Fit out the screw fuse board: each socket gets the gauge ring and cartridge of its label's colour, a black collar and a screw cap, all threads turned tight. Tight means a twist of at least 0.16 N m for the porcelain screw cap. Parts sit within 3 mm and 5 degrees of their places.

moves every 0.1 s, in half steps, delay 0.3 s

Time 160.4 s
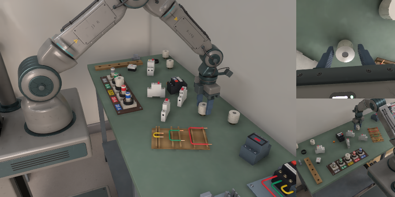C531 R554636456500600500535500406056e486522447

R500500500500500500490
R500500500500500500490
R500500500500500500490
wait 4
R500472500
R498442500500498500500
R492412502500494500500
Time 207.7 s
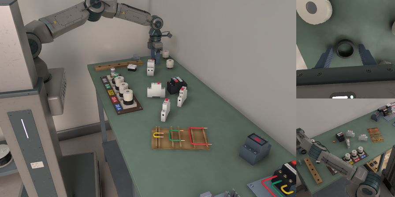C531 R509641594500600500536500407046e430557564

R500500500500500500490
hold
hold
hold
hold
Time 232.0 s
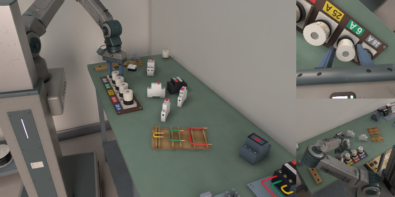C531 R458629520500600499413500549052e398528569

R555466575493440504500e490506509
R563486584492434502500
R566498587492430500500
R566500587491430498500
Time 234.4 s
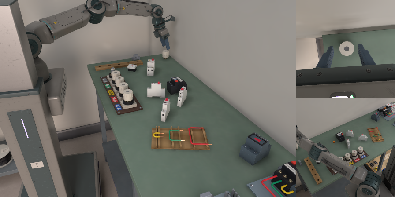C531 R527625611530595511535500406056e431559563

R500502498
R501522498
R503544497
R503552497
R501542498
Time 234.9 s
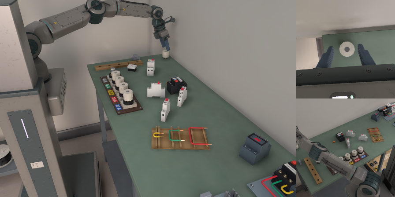C531 R527626611530595512536500407056e431560563

R500522498
hold
R500500500
R498500500500500500460
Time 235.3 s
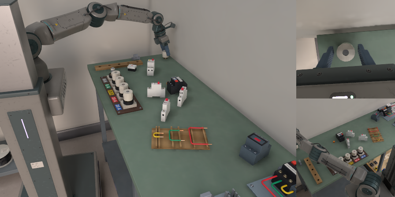C531 R527635611530595512536500407056e432564563

R500500500500500500460
R500500500500500500460
R500500500500500500490
R500500500500500500490
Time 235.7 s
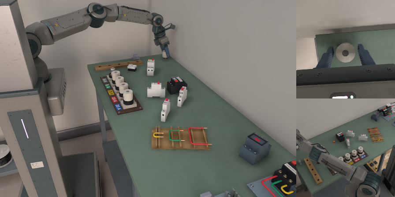C531 R527636611530595512536500407045e432565563

R500500500500500500490
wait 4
R500472500
R500442498
R495410495e484452502
R487400489500502500500
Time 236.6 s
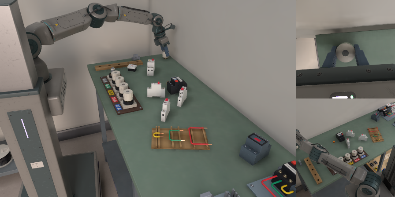C531 R527636611530595512536500407039e432565563

R468406470500504500500
R451428448498508500500
R433458432498510500500
R424484423498510500500
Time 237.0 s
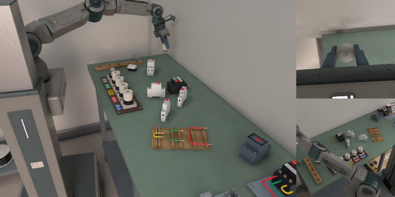C531 R526621610530595512535501406039e429556564

R419498418500510500500e415418504
R419500416498512500500
R419502418498512500500
R421502418498512500500
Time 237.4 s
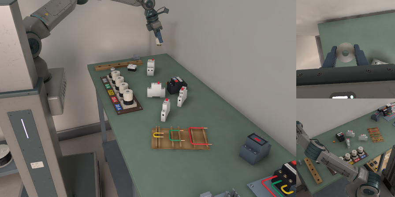C531 R514610597531594510530501404039e413534566

R421500416498512500500
R421500418498510500500
R421502418500510500500
R423502417500512500500e451450464
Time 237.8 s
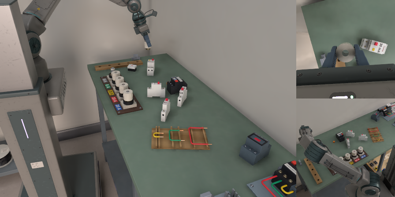C531 R497611581532594508522500402039e398520563

R421500420499512502500e450456462
R421500420499510502500e453456458
R423500417498512500500
R423500417500512500500
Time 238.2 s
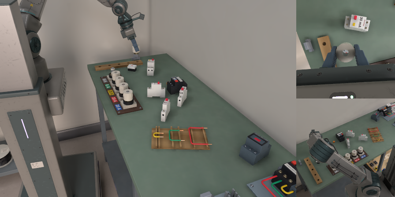C531 R481611564533594506514501401039e387507556

R422504422498512500500
R427510425498510500500
R449522448498508500500
R475532471
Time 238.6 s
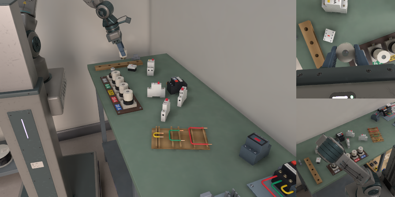C531 R465611547533594503507501400039e378498545

R494526491
R500510498
hold
hold
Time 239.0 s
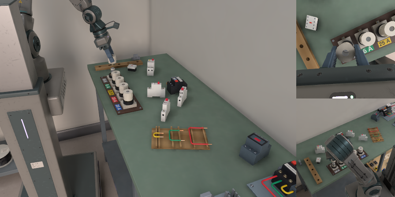C531 R453615536533594500501500400039e376493537

hold
R500500500
hold
hold
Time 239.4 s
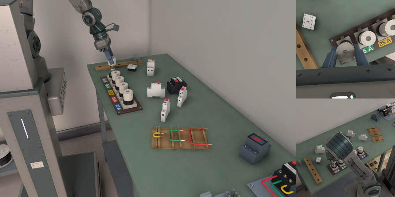C531 R453616536533595500501500400039e377493537

R500504502
R500510502
R500516502
R500518500
R500520500
R500520500
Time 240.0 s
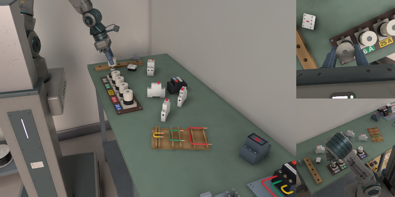C531 R454617536533595500501500400039e378493537

R500522500
R498522500
R500520500
R500520500
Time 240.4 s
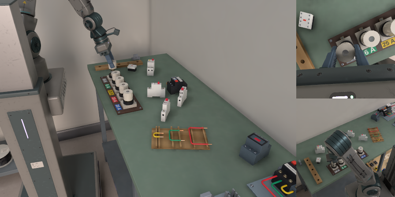C531 R453622536533595500501500400039e383494537

R500522500
R500520500
hold
R500504500
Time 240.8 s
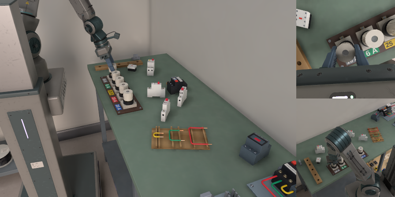C531 R453626536533595500501500400039e389495536

hold
hold
R500502500500500500515
R500500500500496502500
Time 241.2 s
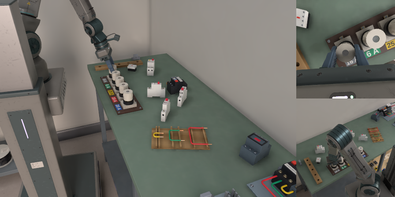C531 R453628536533594500501500400039e393494534

R500500502499476515500
R497500505495450530500e507516529
R494500501487426542500
R493496497481410543500
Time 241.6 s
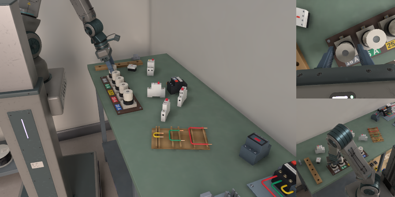C531 R453628536531595501504500400054e393494533

R496496493484396528500
R499498496493390512500
R498500499499386502500e517490469
R498500500500386498500
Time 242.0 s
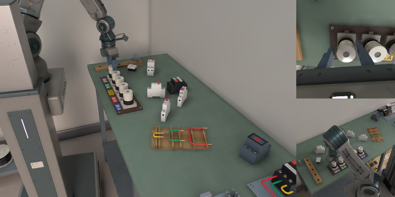C531 R452628536503600501556499417054e396498539

R499500502500384498500
R500500500500384500500
R502500500500386500500
R500500500502386500500
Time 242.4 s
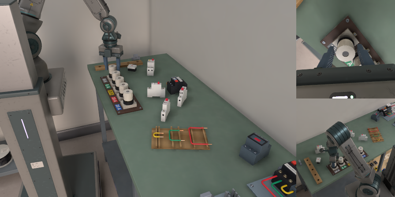C531 R452628536500600500599500484054e401497533

R500498500502386500500
R500498500500390498500
R500500500500410498500e507498484
R498500500500436500460
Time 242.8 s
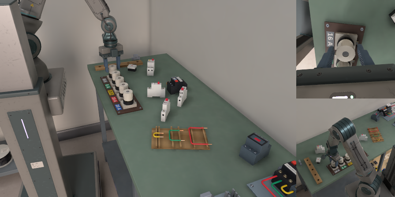C531 R452628536500600500579500561054e404495526

R500500500500466500460
R500500500500488500460
R500500500500498500490
R500500500500500500490
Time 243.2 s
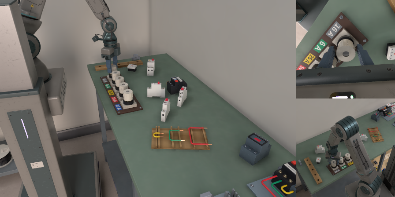C531 R452628536500600500533500595039e406495521

R500504500500500500490
hold
R500506500
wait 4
R500506500500548500500
R500506500500596500500
R500506500500622500500
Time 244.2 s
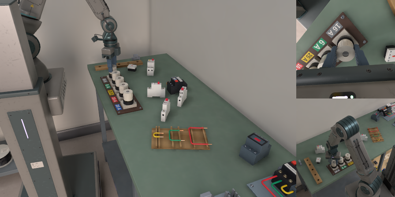C531 R452628536500600500530500595038e407495521

R500506500500624500500
R500506500500624502500
R500506500500624502500e487512542
R500506500500624502500
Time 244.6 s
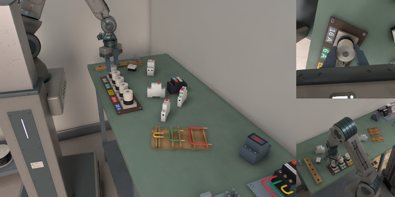C531 R452628536500600500574500567038e405495525

R500506500500624500500
R500506500500622502500
R500508500500622502500e484520547
R500508500500624502500e483522549
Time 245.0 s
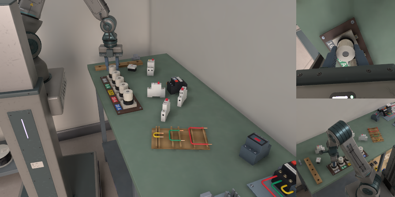C531 R452628536500600500599500487038e401497532

R500508500500624502500e483524551
R500508500500624502500e485526549
R500508500500624502500e485530551
R500508500500624502500e485532551
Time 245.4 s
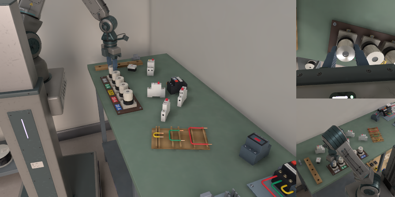C531 R452628536500600500555500416038e397500541

R500508500502624501500e485534551
R500508500502624501500
R500508500502622501500
R500508500500622500500
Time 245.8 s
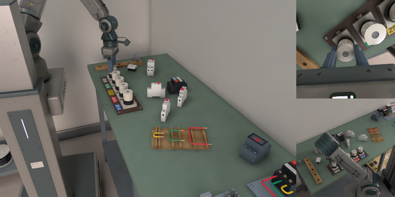C531 R452628536500600499472500404038e393505551

R500508500500624500500e485546549
R500508500500624500500e485548549
R500508500500616500500e487546542
R502508500500576500500e494530526
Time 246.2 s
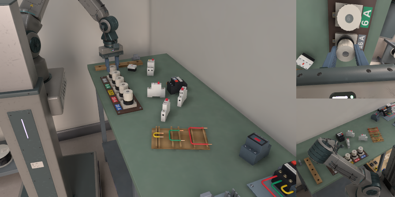C531 R452628536500600500409500459038e389512560

Re499516513
hold
R500506500500502500500
hold
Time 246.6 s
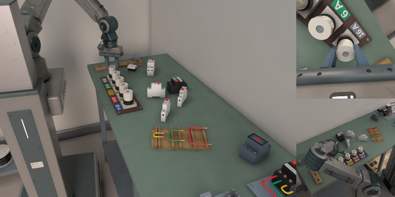C531 R452628536500600500405500531038e386519567

hold
R500500500500500500500
hold
hold
hold
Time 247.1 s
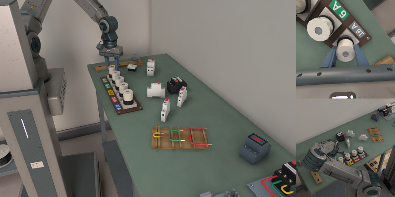C531 R452628536500600500406500534038e386520567

R500500500500500500515
hold
hold
hold
R500500500500498500500
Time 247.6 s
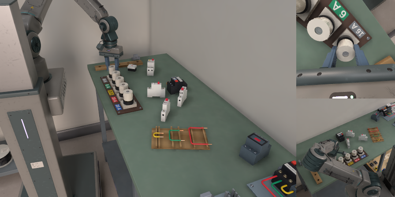C531 R452628536500600500406500534040e386520567

R500500500500464500500
R502502500500418500500
R502500500500390500500
R500500500500384500500e516464461
R498500500500382498500
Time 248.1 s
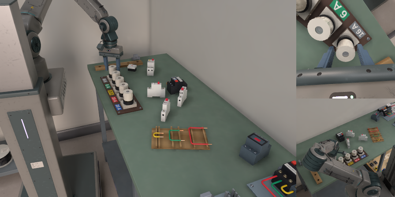C531 R452628536500600500403500525053e386519567

R500500500500382498500
R500500500500382500500
R500500500500384500500e519470459
R500500500500384498500
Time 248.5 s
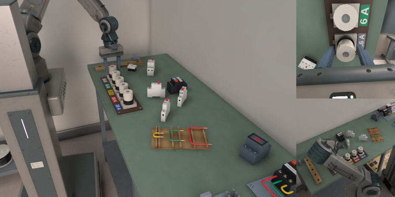C531 R452628536500600500415500448053e390511558

R500498500500382498500
R500498500500382500500
R500500500500382500500
R500500500500384498500
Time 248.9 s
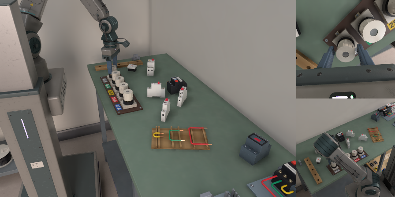C531 R452628536500600500482500402053e394504549

R500500498500384498500e516484463
R500500498500382500500
R500500500500382500500
R502498500500384498500
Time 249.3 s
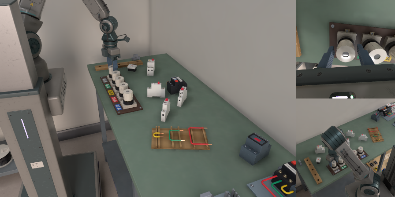C531 R452628536500600500561500421053e398500539

R500500500500384498500
R498500500500382498500
R500500500500382500500
R500500498500382500500
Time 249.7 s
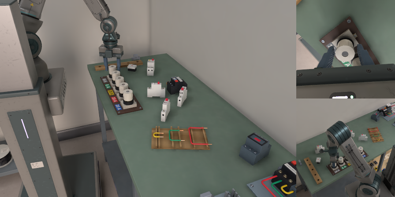C531 R452628536500600500600500492053e402497532

R500500500500386500500e512496474
R500500500500412498500
R498500500500446498480
R500500500500474500500
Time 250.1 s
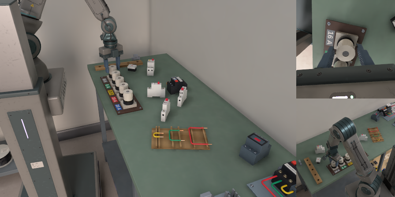C531 R452628536500600500572500569053e406495524

hold
hold
R500500500500504500500
R500500500500538500500
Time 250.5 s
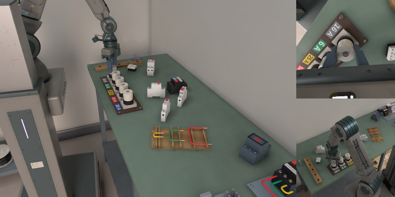C531 R452628536500600500534500594038e407495522

R500502500500582502500
R500502500500608502500
R500502500500614502500
R500502500500614500500
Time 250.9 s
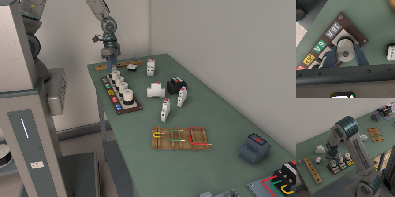C531 R452628536500600500542500591038e406495522

R500502500500616500500e483510539
R500502500500616502500
R500502500500614502500
R500502500500614502500
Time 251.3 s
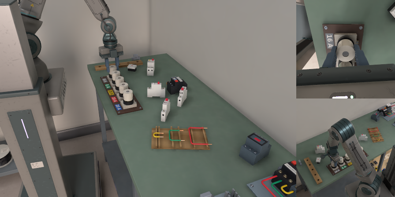C531 R452628536500600500594500535038e404496528

R500502500500614502500e483516543
R500502500500614502500
R500502500500614502500
R500502500502616501500
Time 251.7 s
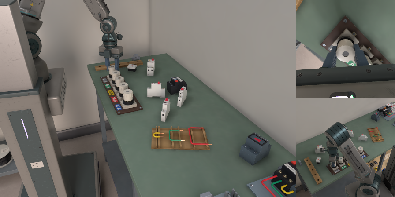C531 R452629536500600500589500455038e400498536

R500502500502616501500
R500502500502614501500e482528547
R500502500502614501500
R502502500502614501500
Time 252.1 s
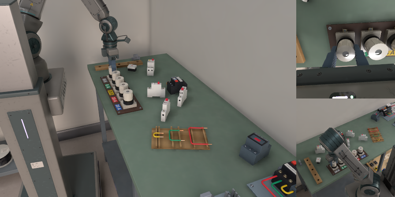C531 R452629536500600500529500404038e396502544

R502502500502614501500
R502504500500614502500
R502504500500614500500e484538545
R502504500500614500500
